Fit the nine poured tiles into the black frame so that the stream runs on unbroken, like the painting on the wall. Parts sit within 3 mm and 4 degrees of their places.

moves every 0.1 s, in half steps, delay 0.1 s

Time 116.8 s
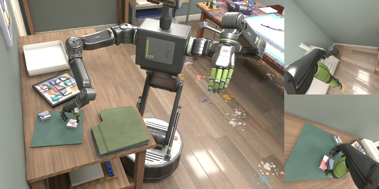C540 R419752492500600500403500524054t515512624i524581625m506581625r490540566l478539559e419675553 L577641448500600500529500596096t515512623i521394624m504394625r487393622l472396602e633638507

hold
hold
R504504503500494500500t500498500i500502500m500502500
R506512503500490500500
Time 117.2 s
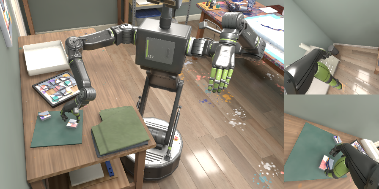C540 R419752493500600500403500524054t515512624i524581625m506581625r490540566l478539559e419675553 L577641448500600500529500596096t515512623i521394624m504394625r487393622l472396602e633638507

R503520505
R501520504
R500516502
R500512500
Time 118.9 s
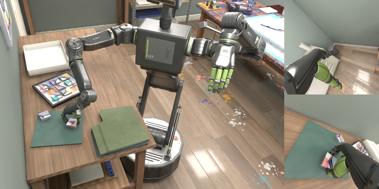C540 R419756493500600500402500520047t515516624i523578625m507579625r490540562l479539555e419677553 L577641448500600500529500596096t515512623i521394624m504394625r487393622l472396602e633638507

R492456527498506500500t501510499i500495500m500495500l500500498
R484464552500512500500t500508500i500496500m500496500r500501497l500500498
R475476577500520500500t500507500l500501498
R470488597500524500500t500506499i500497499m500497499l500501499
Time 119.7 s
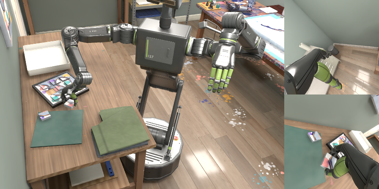C540 R411747525500600499411500545049t515515624i524579626m506579625r490542558l478540553e408673577 L576641448500600500529500596096t515512623i521394624m504394625r487393622l472396602e633638507

R485496629500528500500t501510499m500495499r500501498l500501499
R488496624502526498500
R492498608502522498500l501501498
R496502596502520500500i500495500r500500499
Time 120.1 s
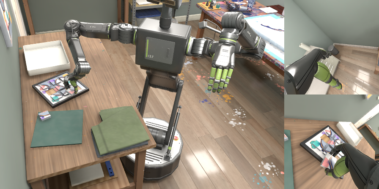C540 R408747552500600499422501562048t515515624i523578625m507579625r490543557l478541552e406675602 L576641449500600500529500596096t515512623i521394624m504394625r487393622l472396602e633638507

R498508581500518500500
R499516564500514500500
R500522542502508500500
R501526522502504500500
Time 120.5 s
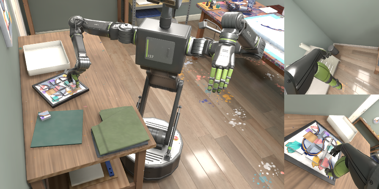C540 R407750568500600499430501571048t515515624i524578625m507579625r490543557l479542551e410675618 L576641448500600500529500596096t515512623i521394624m504394625r487393622l472396602e633638506

R501518508t500509499i500496499
R500508502
Rt500508499m499496499
Rt500509499
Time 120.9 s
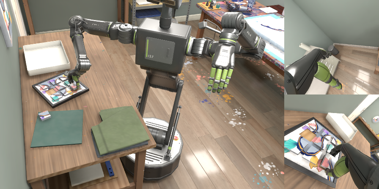C540 R407753570500600500430500572048t515515624i524578625m507579625r490543557l479542551e410676619 L576641448500600500529500596096t515512623i521394624m504394625r487393622l472396602e633638506

hold
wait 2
R502496498t501510499i499495500
hold
hold
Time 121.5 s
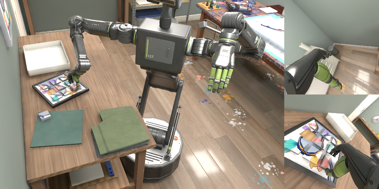C540 R407753570500600500430500572048t514515624i524578625m506579625r490543557l479542551e410676619 L576641448500600500529500596096t515512623i521394624m504394625r487393622l472396602e633638506

R502498500
hold
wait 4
R504508503494500501500
R504516503490500503500
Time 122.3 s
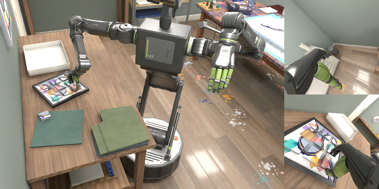C540 R407753570500600500430500572048t515515624i523578625m506579625r490543557l479542551e410676619 L576641448500600500529500596096t515512623i521394624m504394625r487393622l472396602e633638506

R504514503492500501500
R504506503
R501502504
R501500506
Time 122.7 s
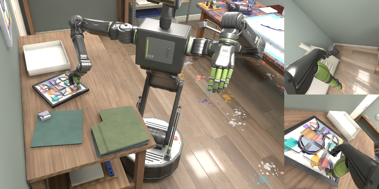C540 R408756570499600495430503572048t515515624i523578625m506578625r490543557l479542551e410676620 L576641448500600500529500596096t515512623i521394624m504394625r487393622l472396602e633638506

R501500506504500501500
R502502502508500501500
R500504498508500501500
R500506498506500499500t500509499i500496500m500497500
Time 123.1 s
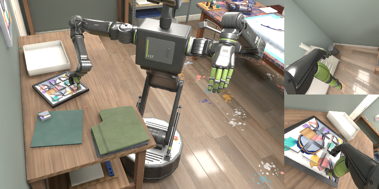C540 R408757570499600498430501572048t515515624i523578625m506578625r490543557l479542551e410676619 L577641448500600500529500596096t515512623i521394624m504394625r487393622l472396602e633638507

hold
Rt499509499
R500502502500500500500
Rt499508499
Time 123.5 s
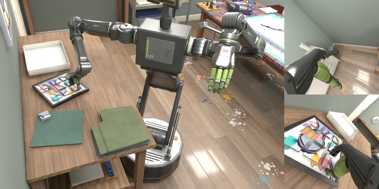C540 R408757570499600501430499572048t515515624i524578626m506578625r490543557l479542551e409676616 L577641448500600500529500596096t515512623i521394624m504394625r487393622l472396602e633638506

hold
Rm500498500l500500501
Rt500506500i500497500
Rt500502500i500499500m500499500l500499500
Rt500499500i500501500m500501500l500500499
R500502500t500498500i500503500m500503500
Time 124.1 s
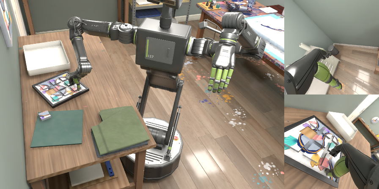C540 R408757570499600502430498572049t515514624i524578626m506578625r490543557l478541552e409676616 L577641448500600500529500596096t515512623i521394624m504394625r487393622l472396602e633638506

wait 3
Rt500499500m500503501
hold
R502500500m500504501
R502498500
R500494502
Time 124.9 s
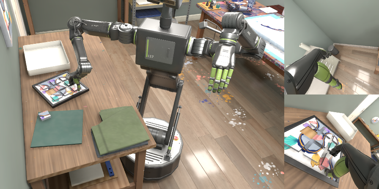C540 R408757570499600501430498572053t515512624i524581626m506580625r490543556l478542551e409676615 L577641448500600500529500596096t515512623i521394624m504394625r487393622l472396602e633638506

R500490502
R500482502m500503500
R500476502m501500500r500500501l501500501
R500470500m500498500r500499502l501499504
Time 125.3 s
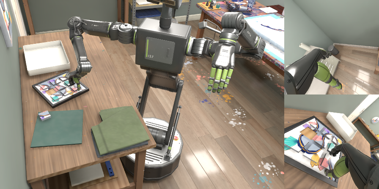C540 R408755570499600501430498572055t515512624i524581626m506583625r490543556l478542551e409676617 L576641448500600500529500596096t515512623i521394624m504394625r487393622l472396602e633638506

R497466495m500498500r500498506l500499503
R486470472500502500500r500499504l500498505
R476476444500504500500l500499503
R465486420500506500500r500500502l500500503
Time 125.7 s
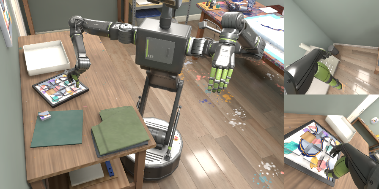C540 R406749567499600501431499572054t515512624i524581626m506581625r490541561l478540555e409675617 L576641449500600500529500596096t515512623i521394624m504394625r487393622l472396602e633638506

R461494409500506500500l500500502e487488411 Le500498500
R459498405498506500500r500500502
R457496405498506502500r500500502
R459500409500506500500r500500502l501500501
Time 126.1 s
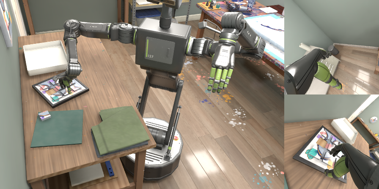C540 R397747548500600501434499575054t515512624i524581626m506581625r490541563l478540558e406674599 L576641448500600500529500596096t515512623i521394624m504394625r487393622l472396602e633638507

R457500407498504500500
R457498407498504502500r500499501
R459500407498506502500
R462500414498506500500e528504403
